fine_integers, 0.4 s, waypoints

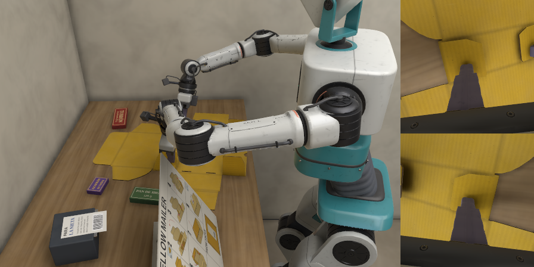R 574 -141 22, 8 35 -93, 20 -92 -33, 0. L 544 26 34, 18 -31 -93, 11 -94 33, 0. Base. Camera 110 993 804, 27 -80 -54, -95 -30 -3
57387,-14109,2223,-27717,-2591,-1664,0,54421,2623,3354,27964,1920,2294,0,0,0,0

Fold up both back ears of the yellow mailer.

57435,-14864,3733,-27684,-2599,-1636,0,54489,2843,3788,27943,1924,2305,1,-17,3,1
